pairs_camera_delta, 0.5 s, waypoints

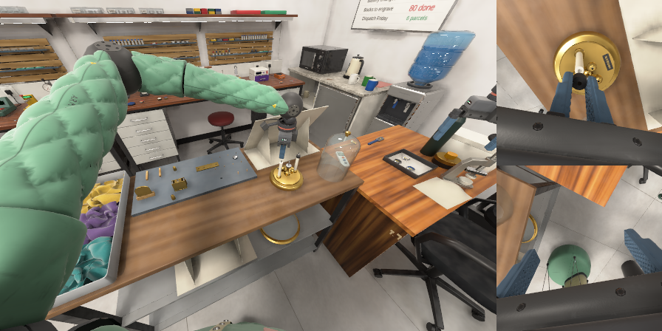R 655 -76 504, 1 75 67, 89 31 -35, 110. L 144 -49 707, 1 75 66, 23 -65 73, 18. Base. Head 4 41. Camera 602, 0 -75 -66

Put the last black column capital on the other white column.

R: position x=+0 y=+0 z=+0 | L: position x=+3 y=+8 z=+7 grip=-8 | base forward=+0 left=+0 turn_left=+0.0
